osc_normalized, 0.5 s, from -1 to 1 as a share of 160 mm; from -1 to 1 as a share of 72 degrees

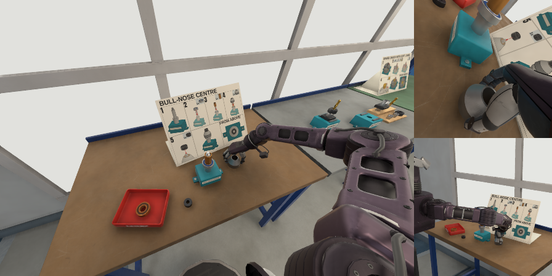R 458 -291 20, 0 0 -100, 50 87 0, 54, tips 13 5 105, 20 72 105, 5 72 105, -8 34 55, -18 33 50. Base. Camera 129 -33 527, 69 -26 -67, -36 -93 0

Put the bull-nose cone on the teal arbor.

[0.006, -0.005, 0.182, -0.002, -0.003, 0.001, 0.11, 0.009, 0.150, -0.035, -0.004, -0.080, -0.018, 0.001, -0.080, -0.021, 0.000, 0.000, -0.024, 0.005, 0.000, -0.020, 0.000, 0.000, 0.000]
